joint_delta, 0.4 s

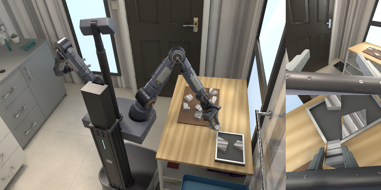R joints 26 26 -53 114 -27 7 -115, 153 -640 854, -13 -47 -87, -96 28 0, 41. L joints 98 9 15 117 62 99 34, 275 414 1075, 83 -56 -7, -56 -83 2, 110. Torso joints 499. Base. Camera -982 -775 2060, 67 38 -64, 42 -90 -10

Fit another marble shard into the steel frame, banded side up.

R545534484440619587531491 L500501500500500499499500 B500500500
